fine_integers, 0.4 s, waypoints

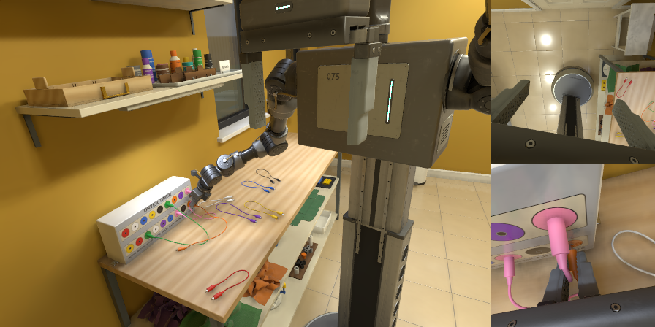R 184 -728 63, 16 -59 -79, -97 -25 0, 12. L 573 128 641, 0 0 -100, 0 -100 0, 110. Base. Camera 819 290 717, -65 -66 -38, -69 72 -8
18389,-72826,6345,21018,-16221,7136,1161,57345,12815,64140,31415,-5,1,11000,0,0,0

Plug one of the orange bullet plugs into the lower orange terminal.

18727,-73985,6346,20999,-16237,7122,0,57344,12753,64143,31421,-6,27,11000,-1,0,0
